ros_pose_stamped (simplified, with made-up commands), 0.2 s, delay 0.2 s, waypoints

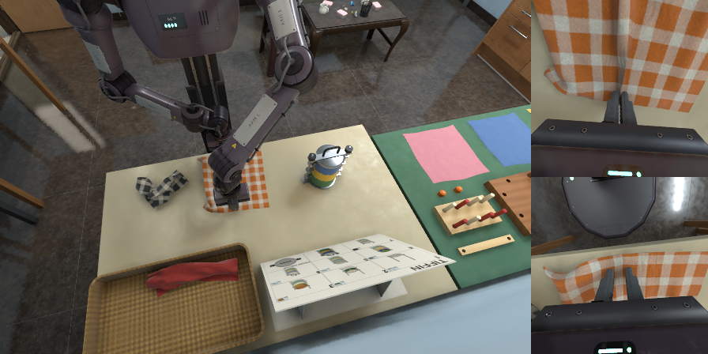R 231 26 17, 0 0 -100, 3 100 0, 18. L 460 19 14, 1 0 -100, 3 100 0, 2. Base. Camera 838 35 844, -49 13 -86, 24 97 1
right_pose: {position: {x: 0.2307, y: 0.0260, z: 0.0169}, orientation: {x: 0.015, y: 1.000, z: 0.001, w: 0.002}}
right_gripper: {position: 0.0175}
left_pose: {position: {x: 0.4596, y: 0.0194, z: 0.0135}, orientation: {x: 0.015, y: 1.000, z: 0.000, w: 0.005}}
left_gripper: {position: 0.0024}
base: {forward: 0.0000, left: 0.0000, turn_left: 0.000}

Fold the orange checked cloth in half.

right_pose: {position: {x: 0.2300, y: 0.0260, z: 0.0118}, orientation: {x: 0.013, y: 1.000, z: 0.004, w: 0.001}}
right_gripper: {position: 0.0379}
left_pose: {position: {x: 0.4595, y: 0.0204, z: 0.0117}, orientation: {x: 0.013, y: 1.000, z: 0.000, w: 0.003}}
left_gripper: {position: 0.0000}
base: {forward: 0.0004, left: -0.0001, turn_left: 0.000}
